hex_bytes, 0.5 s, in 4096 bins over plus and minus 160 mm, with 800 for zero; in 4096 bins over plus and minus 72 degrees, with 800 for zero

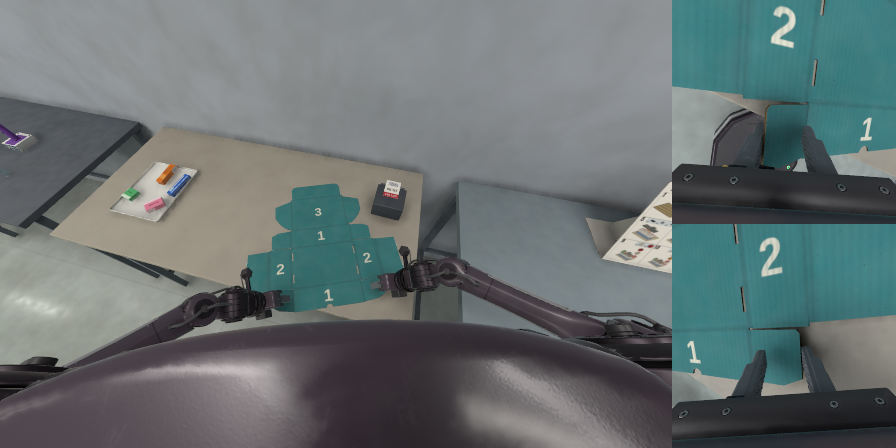R 150 765 222, -39 91 15, 92 37 14, 40. L -184 766 172, 32 91 26, 92 -37 14, 41. Base. Camera 790, 0 85 52, 100 0 0

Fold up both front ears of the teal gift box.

82867770C836806814A3B84593D6EA7C38037FDA23800800800
